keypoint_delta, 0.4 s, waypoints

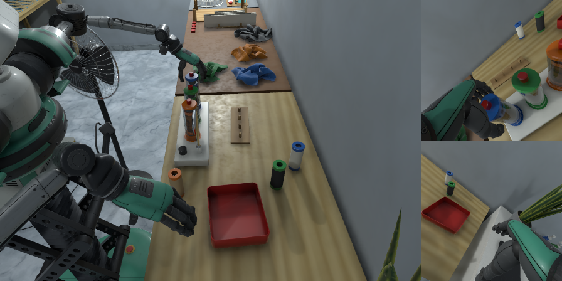R -122 502 332, 0 100 0, 100 0 0, 96, tips 15 -12 123, 21 106 124, 4 106 125, -13 107 122, -28 104 102. L -108 623 1099, -2 100 0, -100 -2 6, 69, tips 15 -5 124, 21 -88 126, 4 -89 126, -12 -89 122, -28 -90 108. Base. Camera 806, -3 66 75, 100 4 0

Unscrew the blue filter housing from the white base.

R500500500t500500500 L500499501532502553473499444t500501500i500500500m500499500r500500500l500500500 B500500500
